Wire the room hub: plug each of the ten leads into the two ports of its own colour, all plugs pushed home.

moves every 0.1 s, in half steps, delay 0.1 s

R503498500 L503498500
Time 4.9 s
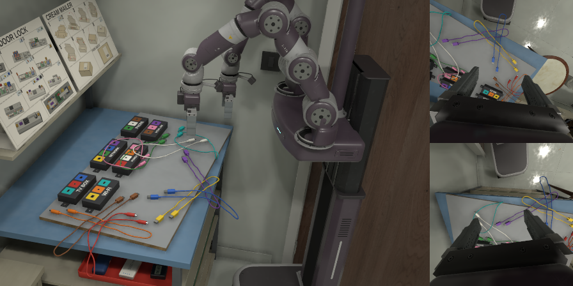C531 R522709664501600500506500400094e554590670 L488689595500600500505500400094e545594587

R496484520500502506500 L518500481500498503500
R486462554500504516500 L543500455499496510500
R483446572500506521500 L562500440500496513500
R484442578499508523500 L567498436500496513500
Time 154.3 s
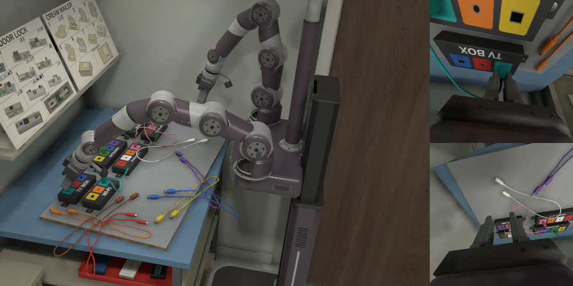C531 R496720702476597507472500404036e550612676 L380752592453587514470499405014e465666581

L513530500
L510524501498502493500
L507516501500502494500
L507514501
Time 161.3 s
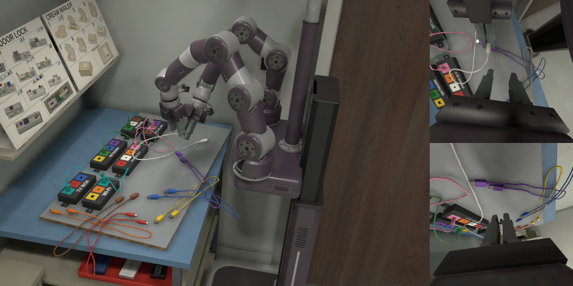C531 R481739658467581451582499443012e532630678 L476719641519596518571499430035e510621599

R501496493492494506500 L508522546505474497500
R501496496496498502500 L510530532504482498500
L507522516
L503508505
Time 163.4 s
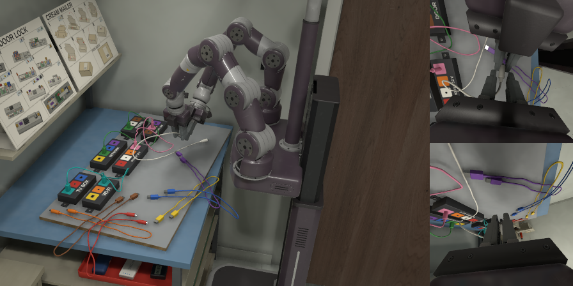C531 R480738657465575443585499447011e529632681 L477733653512597519585500448023e506627609

L501498498500500500476
hold
hold
hold
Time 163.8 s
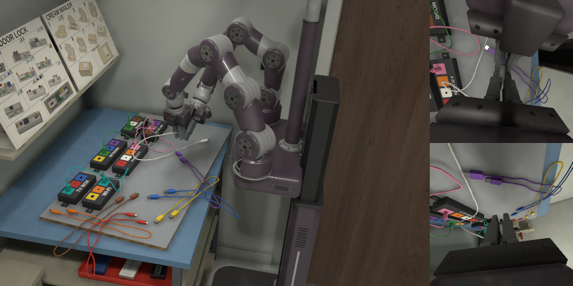C531 R480738657465574443585499447011e529632681 L477733653512597519585500448011e506627609

hold
hold
R503498500502500501515 L503498500500502500505
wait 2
L503498497
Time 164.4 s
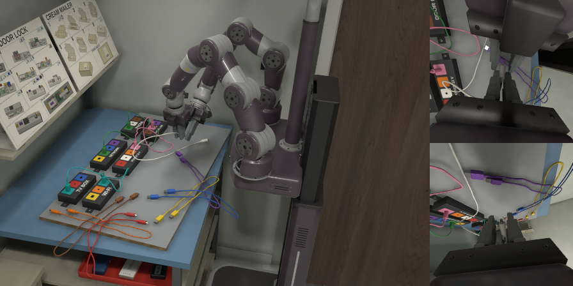C531 R480738657465575443585500447026e529632681 L477733653512597519585500447012e506627610

R506494505
R516486519
R526478540503504497500
R533470563511510493500e532460512 Le501500498
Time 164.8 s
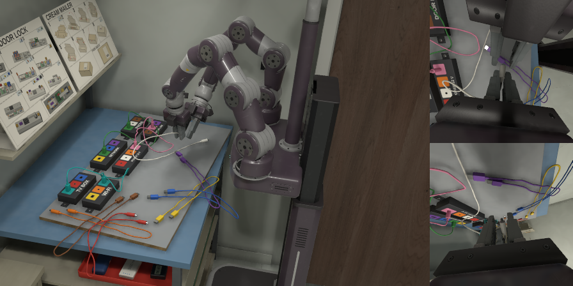C531 R482736660465575444585500447026e531631682 L477733653513597519585500447012e506627609

R533468570518516489500e534454503 L498498499499502502500e501502498
R526476562521520484500e529456496 L490498497496508505500e496504505
R520482554520524483509 L477498493492516506500
R515484547518524481500 L467500493489524509500
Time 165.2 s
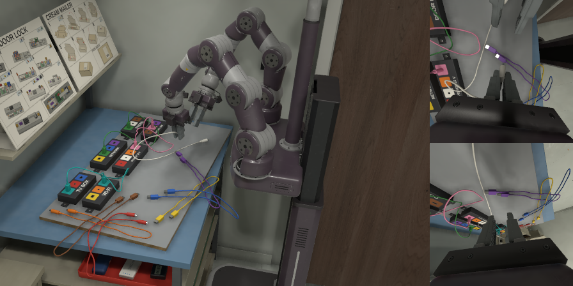C531 R488730675465584458577500436026e538622682 L476732653511598517582500443012e506627610

R512486544517526483500 L460500495488528511500
R512486542514530486500 L458498493487530512500
R513486534510532488500 L460498492488530514500
R511488528509532489500 L460498495490530515500
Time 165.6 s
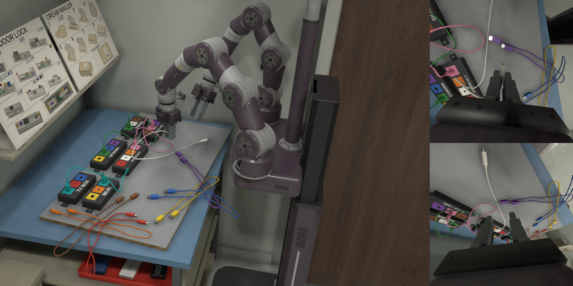C531 R491727685468591475562500421035e543617680 L466733652506600505568500427012e502630613

R508490525506534492500 L458498493490530515500
R506490524502536494500 L458496493490530515500
R507492522502534494500 L460496495491530516500
R509492521502534494500 L459496496493530518500
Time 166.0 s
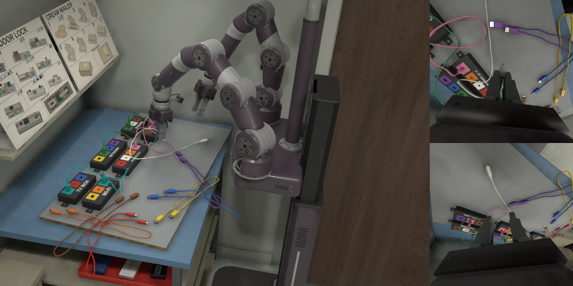C531 R492725690469594486539500408035e546614679 L457732651496600497550500413012e500633615

R509492518502534494500 L457498495494530516500
R509490518501534496500e512498492 L457498495494528516500
R507490519501534496500e514500493 L459496496496528517500
R509490521501536496500e509500492 L459496496496530517500
